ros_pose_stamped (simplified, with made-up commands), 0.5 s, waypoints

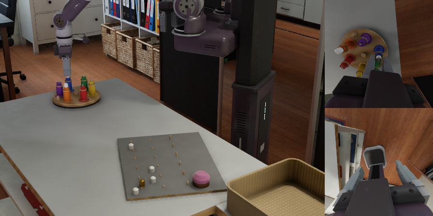R 327 -123 217, 0 0 -100, 0 -100 0, 94. L 546 358 105, 0 1 -100, 62 -78 0, 25. Base. Camera -808 1871 789, 47 -79 -39, -86 -50 -1
right_pose: {position: {x: 0.3274, y: -0.1232, z: 0.2172}, orientation: {x: 1.000, y: 0.000, z: -0.001, w: 0.001}}
right_gripper: {position: 0.0940}
left_pose: {position: {x: 0.5458, y: 0.3583, z: 0.1049}, orientation: {x: -0.944, y: -0.330, z: 0.000, w: 0.003}}
left_gripper: {position: 0.0247}
base: {forward: 0.0000, left: 0.0000, turn_left: 0.000}

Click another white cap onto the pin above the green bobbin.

right_pose: {position: {x: 0.3278, y: -0.1235, z: 0.2169}, orientation: {x: 1.000, y: 0.000, z: 0.000, w: 0.000}}
left_pose: {position: {x: 0.5068, y: 0.3809, z: 0.1411}, orientation: {x: -0.919, y: -0.393, z: 0.000, w: 0.003}}
base: {forward: 0.0000, left: 0.0001, turn_left: 0.000}
